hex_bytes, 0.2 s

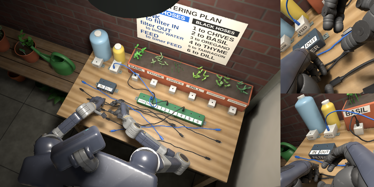R -191 1405 566, -81 51 29, 35 2 94, 26, tips 15 27 124, 24 67 125, 6 69 125, -10 40 66, -21 39 59. L -268 1495 598, 0 100 0, -37 0 -93, 10, tips 18 -29 106, 18 -65 107, 6 -43 74, -10 -40 66, -21 -39 60. Base. Camera 2372, -1 91 42, 100 2 0

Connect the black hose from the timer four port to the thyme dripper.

800800800800800800B3E800800800800800800800800800800800800800800800800800800800800800E54800800800800800800800800800800800800800800800800800800
